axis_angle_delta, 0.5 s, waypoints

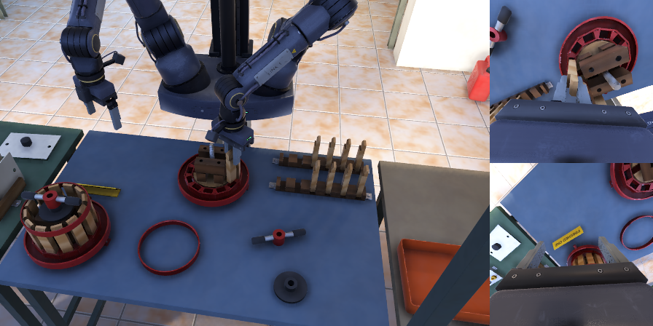R 393 -310 247, -1 0 -100, 56 83 0, 100. L 436 48 149, 0 0 -100, -58 -81 0, 15. Base. Camera 1242 119 931, -71 -3 -70, -5 100 0

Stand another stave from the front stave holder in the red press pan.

right position: 0.0 0.0 -0.1; rotation: 0.12 -0.06 -0.99 0.6
left position: 0.1 0.0 -0.7; rotation: 0.46 0.86 0.22 0.5; gripper: 0.0
base: 0.0 0.0 0.0
